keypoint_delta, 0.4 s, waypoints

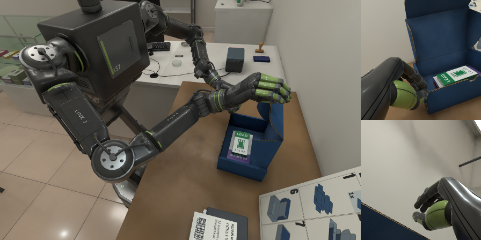R 244 297 357, 92 17 -35, 16 -99 -6, 5, tips 15 37 125, 21 57 125, 4 57 125, -13 58 121, -27 59 109. L 186 523 552, 13 79 -59, -87 38 32, 0, tips 17 -42 122, 20 -55 125, 4 -56 124, -13 -52 121, -28 -54 109. Base. Camera 609, -4 72 69, 100 6 0

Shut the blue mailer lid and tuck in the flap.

R498518501501493498499483498t499500500i500500500m500500500r500500500l500500500 L500508499494502504502499501t498502500i501500499m500500501r500501500l501500500 B500500500
